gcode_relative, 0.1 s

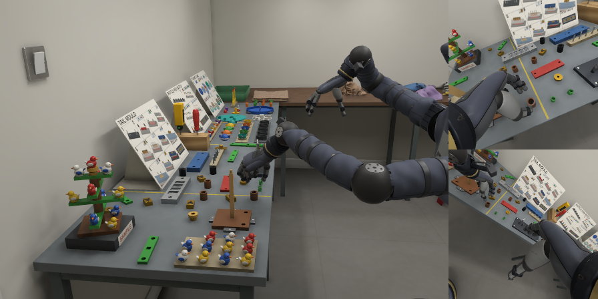R 459 -196 1061, 0 0 -100, 100 0 0, 96, tips 15 -12 123, 21 106 124, 4 106 125, -13 107 122, -28 104 102. L 694 10 885, 0 -36 -93, -100 -3 1, 37, tips 15 -21 125, 24 -73 126, 6 -73 125, -10 -40 66, -22 -39 59. Base. Camera 562 1189 1374, 19 -93 -31, -98 -18 -3

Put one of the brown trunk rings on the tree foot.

T2 G91 G1 X1.4 Y-2.0 Z-5.1 A-0.2 B0.0 C0.2 S37.1
